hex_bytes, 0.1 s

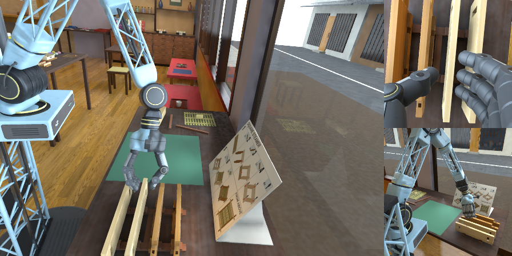R -112 501 583, -3 92 -39, -100 -6 -7, 27, tips 0 -26 176, 30 24 178, 0 24 178, -30 24 178. Camera 663, 4 45 89, 100 -9 0

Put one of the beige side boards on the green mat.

7EB7FF8638017E8811D19800800800800800800800800800800800800
